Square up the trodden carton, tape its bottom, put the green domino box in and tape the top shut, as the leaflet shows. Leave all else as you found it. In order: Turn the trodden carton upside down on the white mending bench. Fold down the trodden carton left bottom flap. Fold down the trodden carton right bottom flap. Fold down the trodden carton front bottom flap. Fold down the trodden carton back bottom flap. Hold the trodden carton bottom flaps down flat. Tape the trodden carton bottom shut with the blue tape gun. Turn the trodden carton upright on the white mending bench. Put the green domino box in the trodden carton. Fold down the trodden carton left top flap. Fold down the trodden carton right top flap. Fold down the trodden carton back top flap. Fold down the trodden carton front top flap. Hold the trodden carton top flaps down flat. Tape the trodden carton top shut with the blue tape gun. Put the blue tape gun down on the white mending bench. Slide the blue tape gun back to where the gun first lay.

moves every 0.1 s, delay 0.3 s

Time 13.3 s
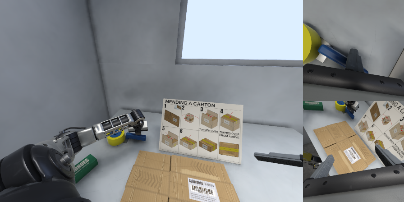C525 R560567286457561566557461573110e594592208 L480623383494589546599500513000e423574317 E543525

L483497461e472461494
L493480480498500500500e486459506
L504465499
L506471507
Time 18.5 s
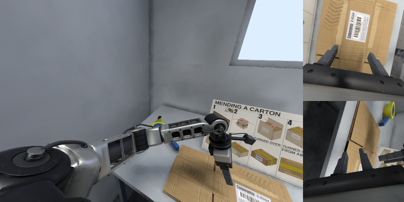C525 R559615279484564575486423563030e583599170 L578608316536590478448500415080e488575325 E543525

hold
R499500499
hold
hold
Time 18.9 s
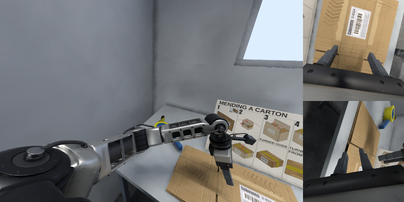C525 R559615279484564575486423563030e583599170 L578608316536591478448500415080e488575325 E543525

hold
E493504
E471519
E439540
E409559
E395568
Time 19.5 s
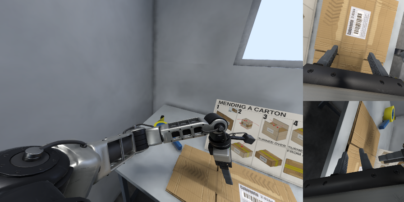C526 R557615280481564574484423562030e585599172 L575608318537591479450500413080e485575325 E541526

E401564
E428546
hold
hold
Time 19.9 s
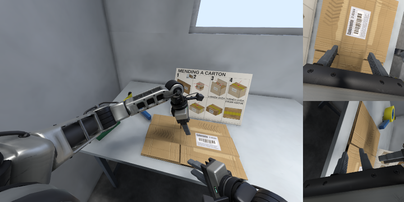C541 R532609299454564561462423552030e599593210 L534602341542591495488500401080e448569312 E518541

hold
hold
hold
hold
